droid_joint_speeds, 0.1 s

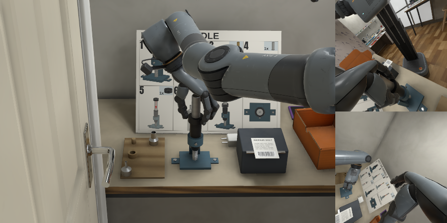R joints 92 59 -53 107 -105 95 -115, 503 -38 476, 0 0 -100, 100 0 0, 96, tips 17 -13 122, 29 106 123, 6 107 125, -18 107 121. L joints 66 27 -51 42 97 -105 -119, 606 166 147, 0 -1 -100, 82 57 0, 36, tips 17 -22 123, 26 -73 125, 6 -75 125, -14 -42 57. Torso joints 764. Camera -388 891 909, 72 -46 -52, -54 -84 -1

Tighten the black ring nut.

[0.02, -0.02, 0.00, 0.01, 0.00, 0.02, 0.02, 0.00, 0.000, 0.000, 0.000, 0.000, 0.000, 0.000, 0.000, 0.000, 0.000, 0.000, 0.000, 0.000, -0.62, 0.63, 0.38, 1.22, 0.14, 0.74, 1.59, 0.58, -0.001, 0.021, 0.000, 0.002, -0.029, -0.004, 0.000, -0.019, -0.005, 0.000, 0.000, 0.000, 0.001]
